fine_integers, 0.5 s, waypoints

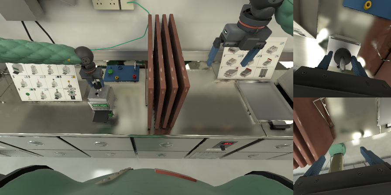R 508 -269 1346, 0 0 -100, 0 -100 0, 110. L 650 313 1045, 0 0 -100, 3 -100 0, 58. Base. Camera 136 2 1649, 58 1 -82, 2 -100 0
50773,-26856,134613,-31414,-20,39,11000,65006,31274,104458,31405,542,-6,5783,0,0,0

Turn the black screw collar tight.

50793,-26921,134575,-31397,-19,45,11000,65008,31223,104394,26906,16218,-61,5783,0,-22,-2
